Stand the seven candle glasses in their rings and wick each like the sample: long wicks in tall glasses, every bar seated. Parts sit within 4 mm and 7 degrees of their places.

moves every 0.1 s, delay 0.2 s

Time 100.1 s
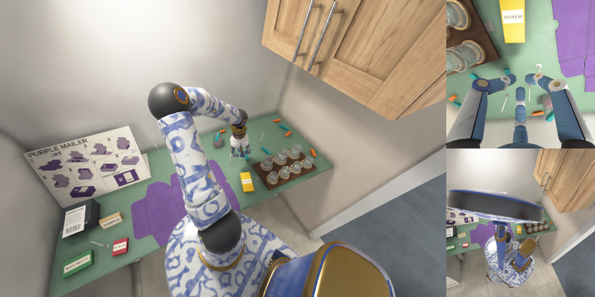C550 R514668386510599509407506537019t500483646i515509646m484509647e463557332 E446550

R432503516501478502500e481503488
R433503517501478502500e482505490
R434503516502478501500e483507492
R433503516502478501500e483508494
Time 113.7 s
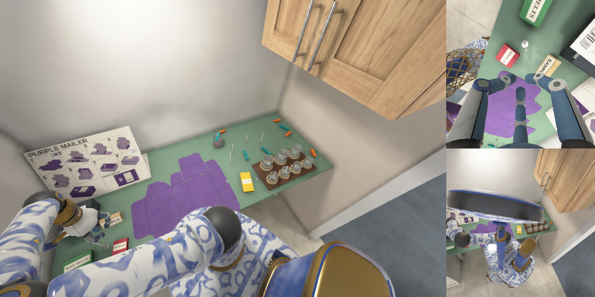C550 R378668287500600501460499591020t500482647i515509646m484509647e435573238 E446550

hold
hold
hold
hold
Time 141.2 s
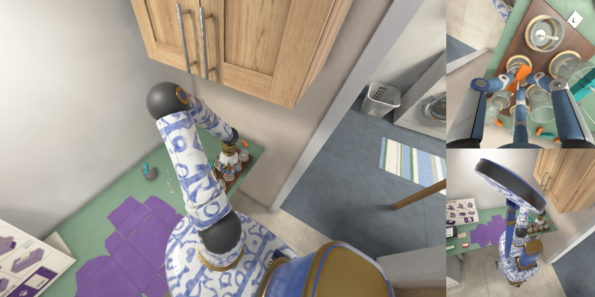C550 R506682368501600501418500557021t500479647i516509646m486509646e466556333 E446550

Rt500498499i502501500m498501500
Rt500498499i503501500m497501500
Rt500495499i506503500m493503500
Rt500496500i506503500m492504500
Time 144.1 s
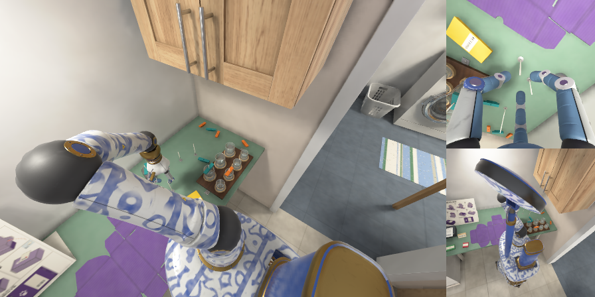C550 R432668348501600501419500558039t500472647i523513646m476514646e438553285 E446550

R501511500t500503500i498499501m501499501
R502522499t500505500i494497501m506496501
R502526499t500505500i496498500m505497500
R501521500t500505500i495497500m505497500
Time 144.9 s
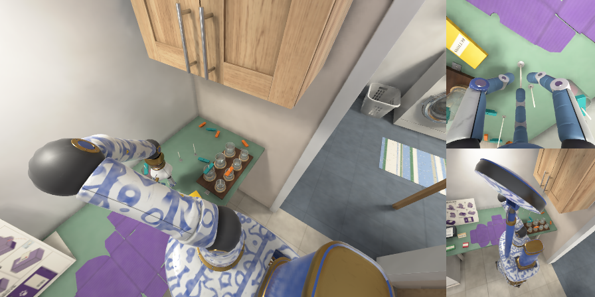C550 R433678348501600501419500558022t500481646i516509647m484509647e434558290 E446550

Rt500501501i499500501m501500501
Rt500504500i497498500m503498500
Rt500504501i497498501
Rt500505500i496498500m504498500
Rt500505500i496498500m504498500
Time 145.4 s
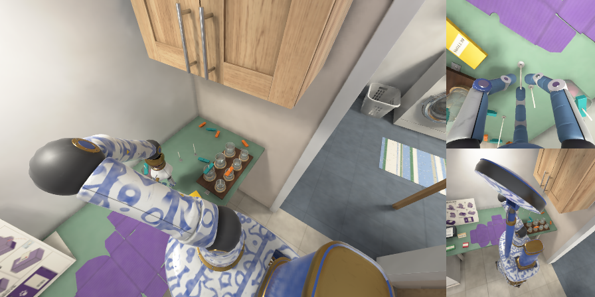C550 R433678348500600501419500558015t500484647i513508646m487508646e434558290 E446550

Rt500506500i495497500
Rt500505500i496497500m504498500
Rt500505500i495497500m504498500
R500499500t500504500i495497500m504498500
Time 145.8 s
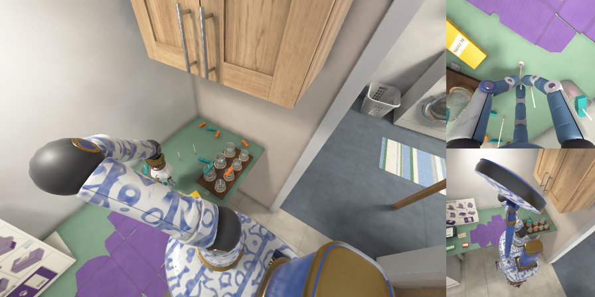C550 R433678348500600501419500558004t500491647i509505647m490506646e434558290 E446550

R500497500t500502499i498499499m502499499
R501495501t500503498i496498497m504498497
R502490503499501500500e503497497
R505484505e505495497
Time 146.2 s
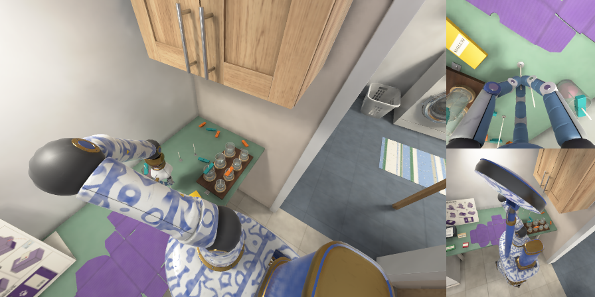C550 R433677348500600501419500558000t500493647i507504647m492505647e435557290 E446550

R513476513500504500500m503498498e509491500
R523472523500506500500e511489507
R533473532500509500500e511492517
R541476537500511500500e511495524
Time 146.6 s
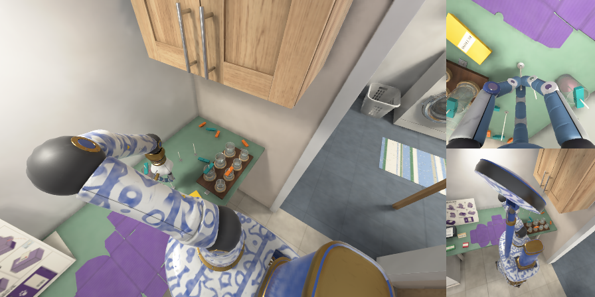C550 R437670352500600501421500561000t500494647i507504647m492505646e438554290 E446550

R547481538500512500500e510499529
R550484538500512500500e510502532
R552487536500513499500
R553488533500513499500
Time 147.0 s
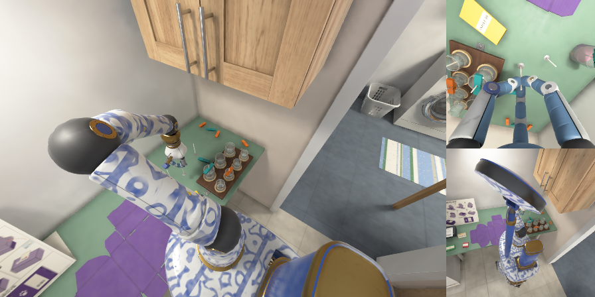C550 R454661366500600500432499573000t500494647i506504647m492505646e443552302 E446550

R555488530501513499500
R555488527501512500500e516505532
R552489523501511500500
R546492519500510499500
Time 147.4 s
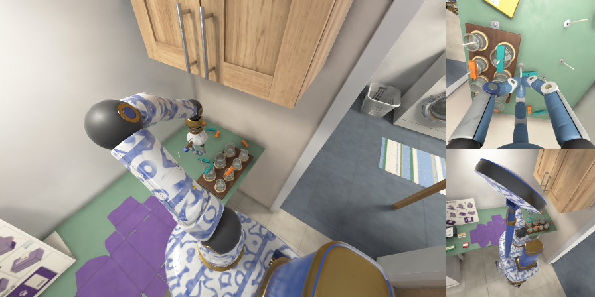C550 R477655380500600500446500584000t500494647i506504647m492505646e449554316 E446550

R534498513500508499500
R522502508500505500500
R511503503
hold
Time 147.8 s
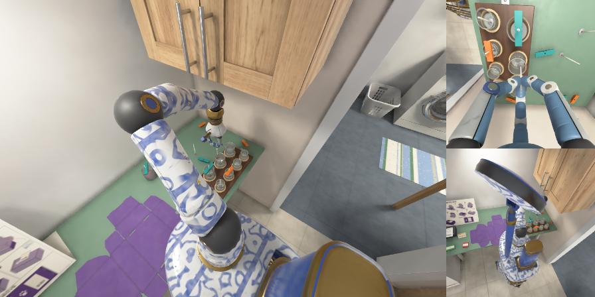C550 R493653387500600500458500591000t500494647i506504647m492505646e455556325 E446550

R500500500501500499500
hold
hold
R500509499499500501500
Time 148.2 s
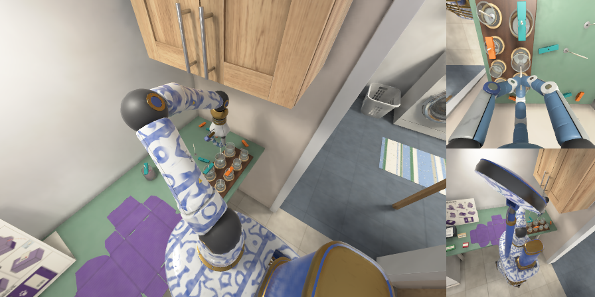C550 R495654387500600501459500591000t500494647i506504647m492505646e455556325 E446550

R500520499498500501500
R500529500e497514514
R500532500e496516514
R500533499e497515513
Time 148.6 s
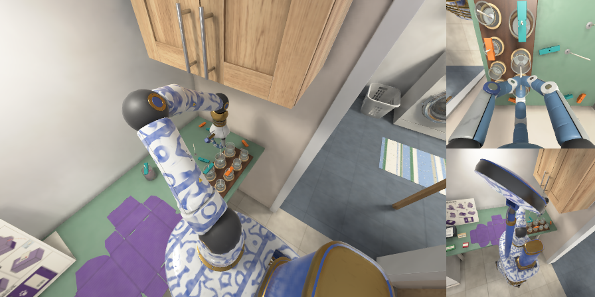C550 R495659387500600499459501591000t500494647i506504647m492505646e455559329 E446550

R500530499e499514512
R500521500e500510509
R500512500e500506505
R500505500
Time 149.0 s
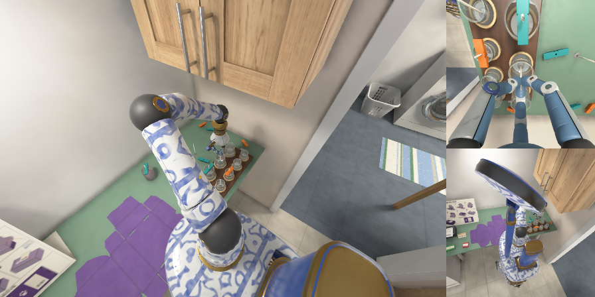C550 R495673387500600499459501591000t500494647i506504647m492505646e454565334 E446550

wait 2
Rt500501499i498500499m502499499
R500499500t500501500i499500500m501500500
Rt500499500i501500500m499500500
R499498500t500498500i502501500m498501500
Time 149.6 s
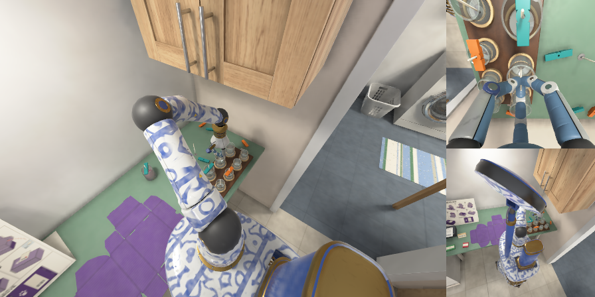C550 R495674387500600499459501591000t500494647i506504647m492505646e454565334 E446550

R496494502500504500500t500497500i502501500m498501500
R490490504500510500500t500497500i503502500m497502500
R477495509500521500500t500491500i507504500m493504500
R465504514500532499500t500486500i511507500m488507500
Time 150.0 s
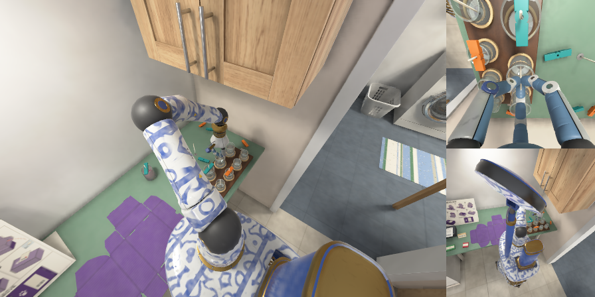C550 R494672387500600499463501593004t500491647i508505647m490506646e453565333 E446550

R457514518501540499500t500484500i513508500m487508500e470529497
R456520518501542500500i510506500m491505500e471533498
R463519515501535500500m496502500
R475514510501524500500
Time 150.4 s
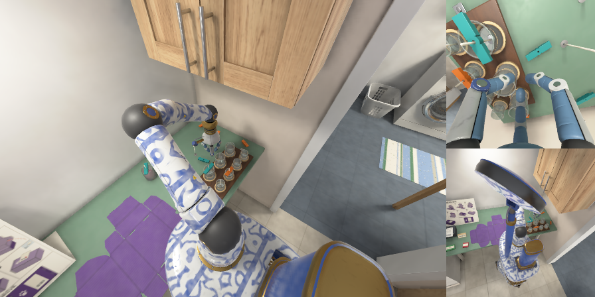C550 R478676394500600500516500599036t500474647i521512647m477514646e442576332 E446550

R488508505501512500500
hold
R499500501
R500499500
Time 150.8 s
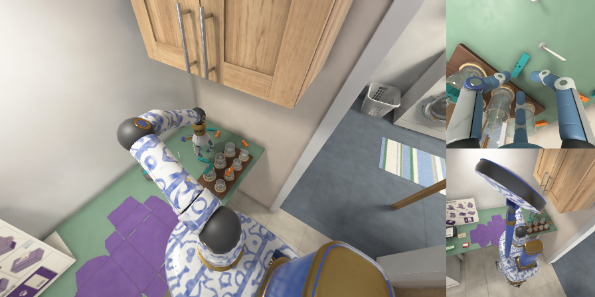C550 R471680397501600500538499593039t500472647i524514647m476514646e439581331 E446550

hold
hold
R501509500
R502520500
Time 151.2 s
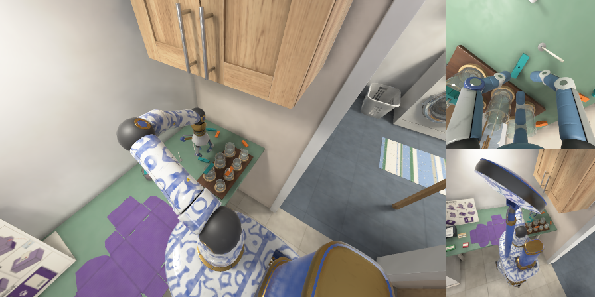C550 R471680397501600501538499593039t500472647i524514647m476514646e439581331 E446550

R502531501
R501535500e499521510
R500531500e498521508
R500521500
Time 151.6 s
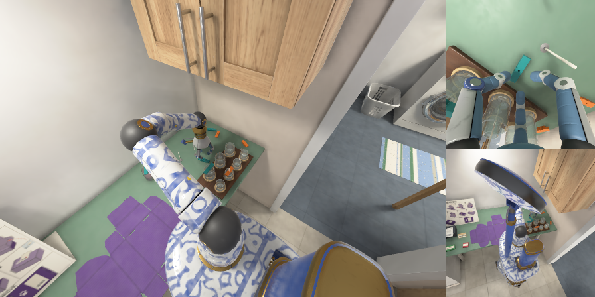C550 R471690397501600500538499593039t500472647i524514647m476514646e439587335 E446550

R501510500
R501503500
hold
hold
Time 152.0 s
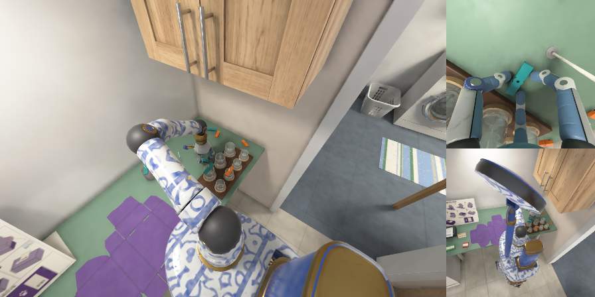C550 R471697397501600500538499593039t500472647i524514647m476514646e439591336 E446550

Rt500504500i498498500m502499500
Rt500506500i496497500m504498500
Rt500506500i496497500
Rt500506500i495498500m504498500
Rt500506500i495498500m504498500
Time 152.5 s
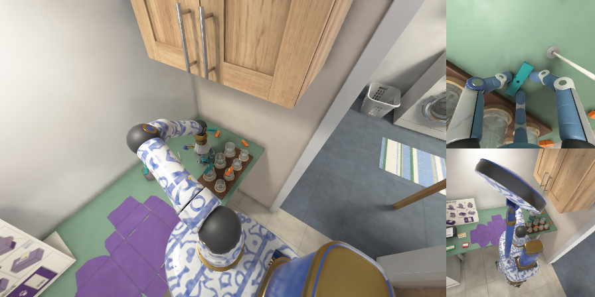C550 R471697397501600501538499593031t500478647i521512647m479512646e439591336 E446550

Rt500501500i495497500m504498500
Rt500500499i500499499m504497500
Rm504497500
Rm504497500
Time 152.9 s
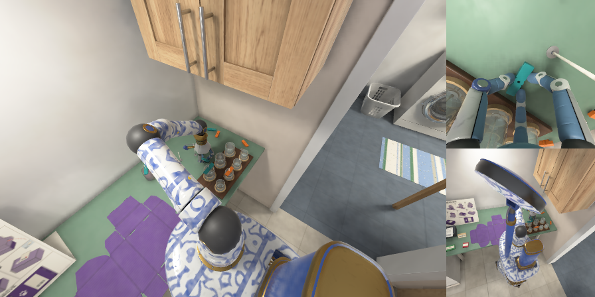C550 R471697397501600501538499593026t500479648i517511647m482511647e439591336 E446550

Ri501500500m505496500
Rt500503499i497498499m503498498
Rt500506498i494496498m504497497
R500499500i496497498m502497497
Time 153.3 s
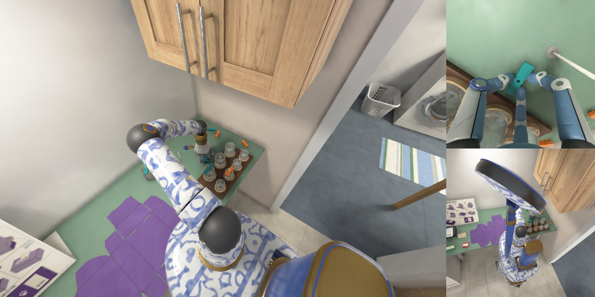C550 R471697397501600501537499593024t500479647i518511646m486509647e439591336 E446550

R500497500i498498499
R500493500t500504499m501497499
R501485499500499500500i500498500
R503476499500496500500t500505498m501496499
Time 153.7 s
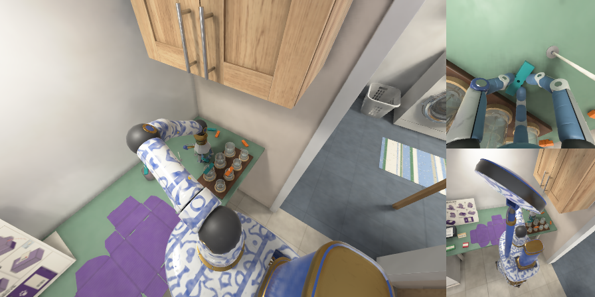C550 R471696397501600501537499593021t500480647i516510646m486509646e439590336 E446550

R508462497500488500500
R513452495499478500500e508467489
R519451492499467499500e512465489
R524457490498459499500i499496499e516465491
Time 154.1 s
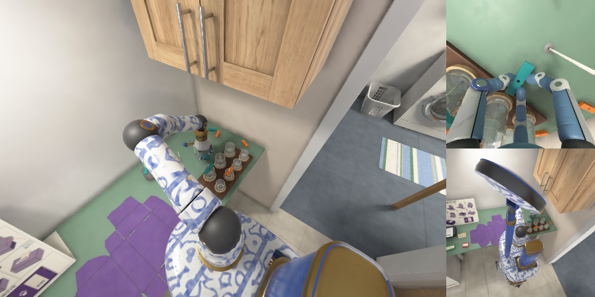C550 R474682396500600501521499598022t500480647i516510646m486509646e441579333 E446550

R527465489498454499500i498496499m502495499e520468494
R528472489498453499500t500505498
R527479490498454499500
R526483491497457499500
